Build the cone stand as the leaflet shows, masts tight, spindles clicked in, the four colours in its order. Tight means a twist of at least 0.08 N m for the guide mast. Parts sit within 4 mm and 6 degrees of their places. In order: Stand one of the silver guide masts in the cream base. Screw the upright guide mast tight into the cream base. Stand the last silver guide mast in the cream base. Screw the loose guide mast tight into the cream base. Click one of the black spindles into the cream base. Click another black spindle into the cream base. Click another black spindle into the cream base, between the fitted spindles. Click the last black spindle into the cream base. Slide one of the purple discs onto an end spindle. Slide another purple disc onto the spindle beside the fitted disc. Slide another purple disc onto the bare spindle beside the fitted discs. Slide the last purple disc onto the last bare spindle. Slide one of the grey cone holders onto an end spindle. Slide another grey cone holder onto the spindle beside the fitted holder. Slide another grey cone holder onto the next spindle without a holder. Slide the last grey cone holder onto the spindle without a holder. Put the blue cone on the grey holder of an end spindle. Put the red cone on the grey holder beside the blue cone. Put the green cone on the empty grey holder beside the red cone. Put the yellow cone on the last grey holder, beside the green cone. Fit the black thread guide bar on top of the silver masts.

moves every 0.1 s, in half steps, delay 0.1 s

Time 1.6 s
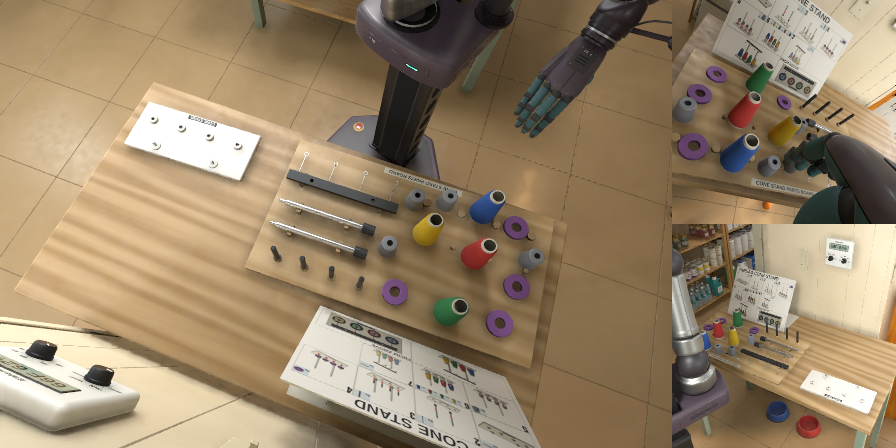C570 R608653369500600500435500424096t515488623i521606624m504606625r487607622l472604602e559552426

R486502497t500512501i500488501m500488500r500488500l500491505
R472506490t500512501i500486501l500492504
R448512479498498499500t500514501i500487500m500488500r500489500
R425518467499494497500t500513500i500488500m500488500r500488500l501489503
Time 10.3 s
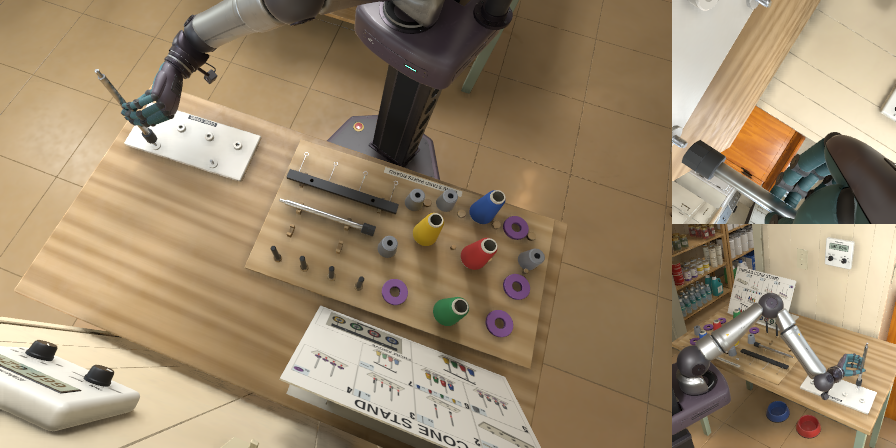C570 R392678381407520468534507406009t516534624i521558625m504557625r487555622l473554609e487605389

hold
R503498504
hold
hold
Rt498515495m500499500r500499500
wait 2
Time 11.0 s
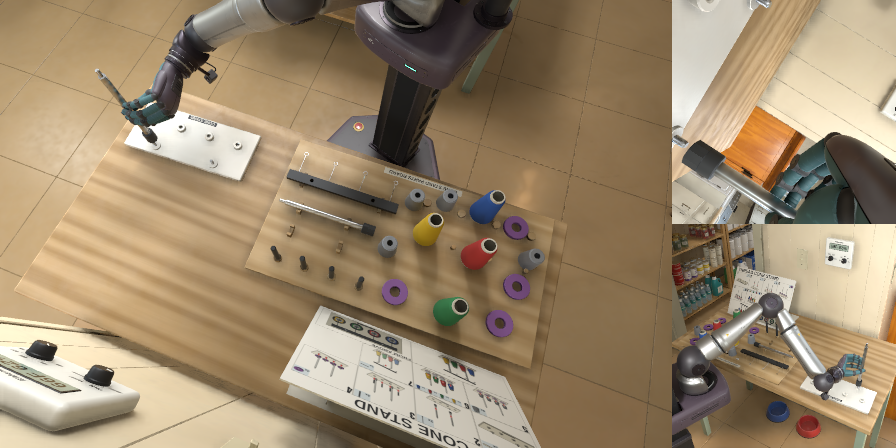C570 R392678382407520468534507406009t515534624i521558625m504557625r487556622l472554609e487605389

hold
R503498499499500502500
R503500499
R504502497498500504500
R503506499498500504500
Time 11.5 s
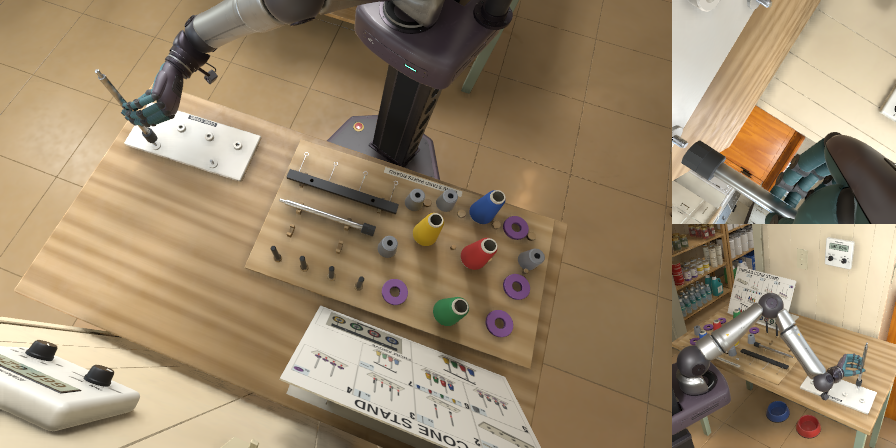C570 R392678381407519468534507406009t515534624i521558625m504557625r487556622l472554609e487606389

R503508499
R502510501
R502510501
R502512501
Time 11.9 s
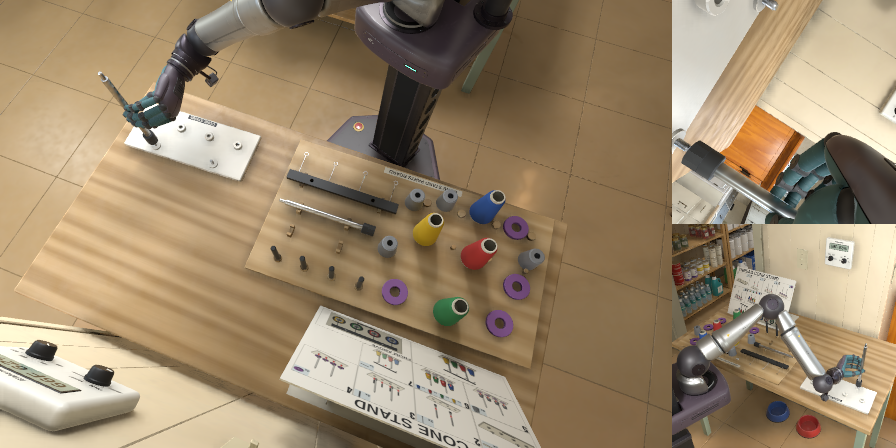C570 R392680381407518468534506406009t515534624i521558625m504557625r487556622l472554609e486607389

R502512501
R502512501e496516495
R502512501
R502510501
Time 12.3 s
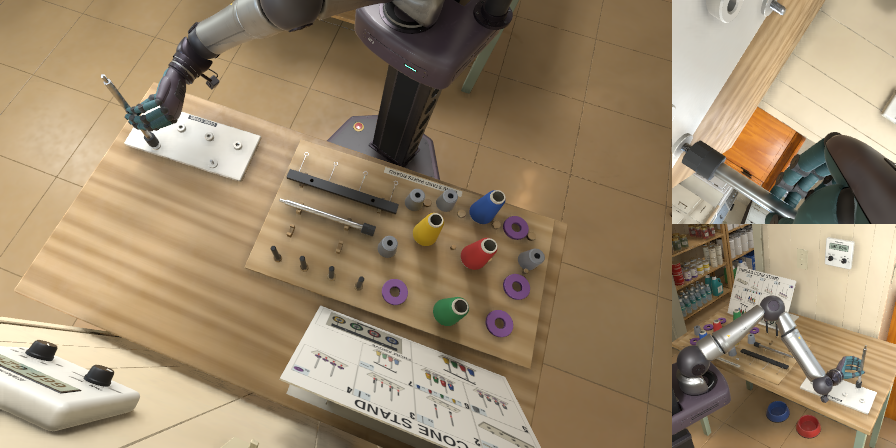C570 R392682381407518468534506406009t515534624i521558625m504557625r487556622l472554609e486609389

hold
hold
R503496504m501497499r500498499l499499500
hold
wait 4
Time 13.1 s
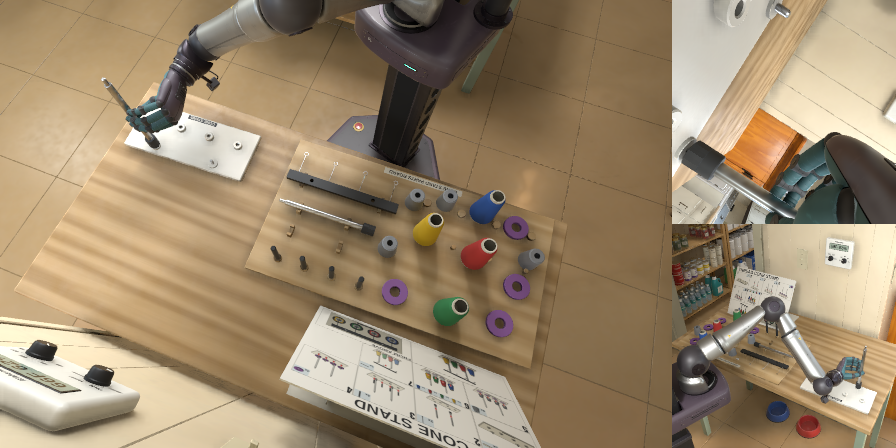C570 R392683381407518468534507406009t515534624i521558626m505557625r487556622l471554610e485610388

R503498504
Rm500498499l501499499e487480525
Re477456551
Re471440573
Re468442582
Re469446588
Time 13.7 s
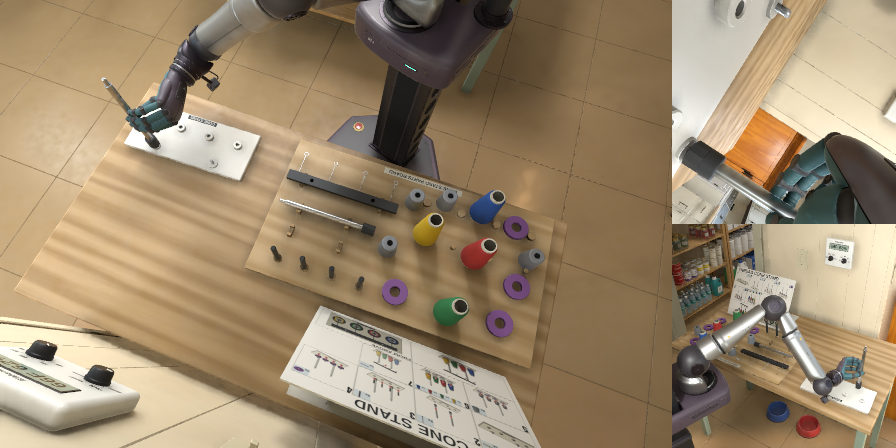C570 R392683381407518468533506406009t515534624i521558626m504557625r487556622l472554609e482602397

Re469452592
Re470458595
Re471464598
Re478472584
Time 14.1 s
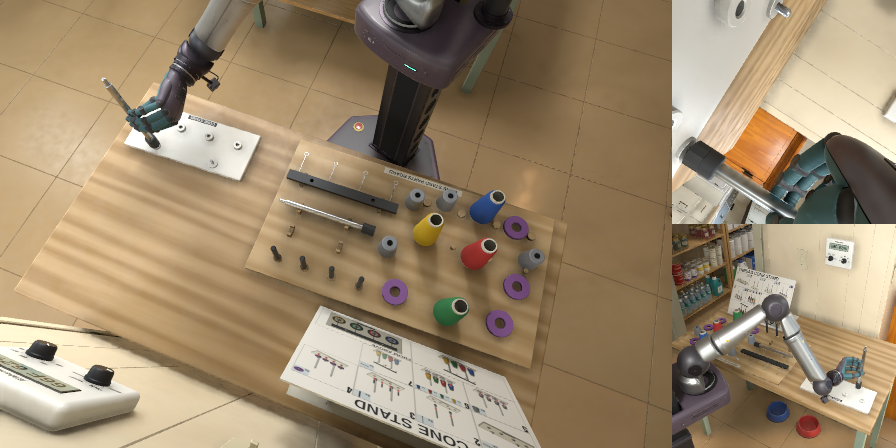C570 R392683381407518468533506406009t515534624i521558626m504557625r487556622l472554609e477595411

hold
hold
hold
hold
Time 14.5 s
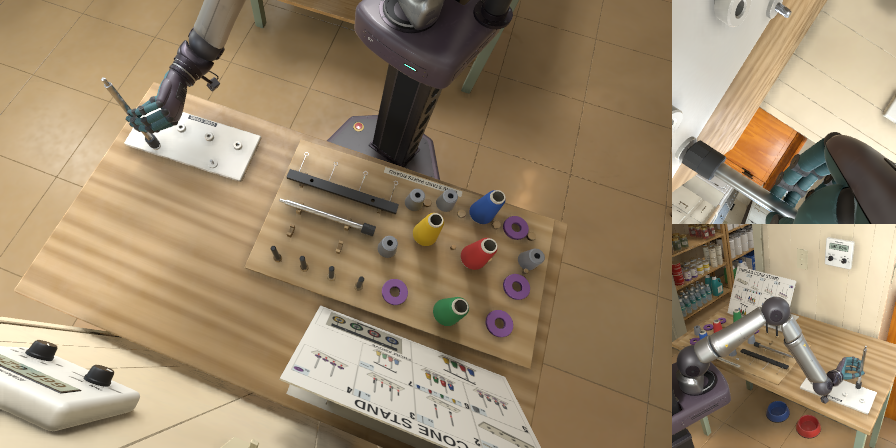C570 R392683381407518468533506406009t515534624i521558626m504557625r487556622l472555609e475593418

Rt500513496l501499500
Rt500506498i500495498m500499499r500499500
Rt500499500i500501500m500501500r500501500l500501500
Rt500498500i500502500m500502500r500503500l500502500
R503496504498500499500t499496500i500504500m500504500r500504500l500502500
R504484505494502494500t500489500i500511499m500513499r500513499l500518500
